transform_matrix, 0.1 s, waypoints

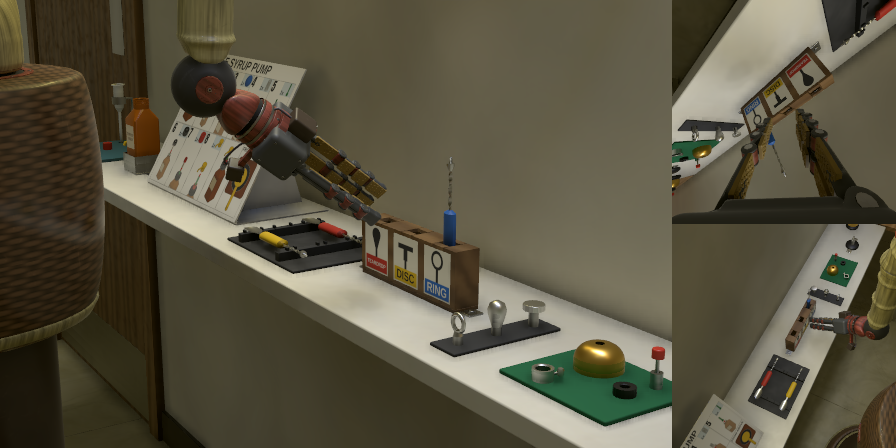R 393 -406 138, 70 -36 -62, 67 63 39, 38. Camera -668 -1382 482, 69 67 -25, 70 -72 -1
matrix: -0.249 0.669 0.701 0.393 0.688 0.631 -0.358 -0.406 -0.681 0.393 -0.617 0.138; gripper: 0.038

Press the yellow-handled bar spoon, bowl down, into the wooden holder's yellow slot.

matrix: -0.225 0.752 0.619 0.399 0.787 0.515 -0.340 -0.377 -0.574 0.411 -0.708 0.138
